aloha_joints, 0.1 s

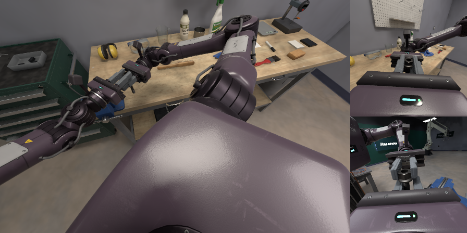R joints 25 89 -48 103 0 74 -113, 428 -251 216, 3 100 0, 100 -3 0, 20. L joints 100 4 -125 93 36 3 -82, 423 -287 249, -2 -100 0, -100 2 -1, 21. Torso joints 747. Camera 88 -61 560, 23 -43 -87, -88 -47 0
[1.749, 0.070, -2.189, 1.615, 0.623, 0.056, -1.429, 0.19, 0.435, 1.554, -0.835, 1.805, 0.008, 1.296, -1.972, 0.18, 0.747]

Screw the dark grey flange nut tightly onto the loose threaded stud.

[1.749, 0.071, -2.189, 1.620, 0.625, 0.063, -1.425, 0.00, 0.417, 1.573, -0.839, 1.731, 0.077, 1.383, -1.926, 0.17, 0.747]
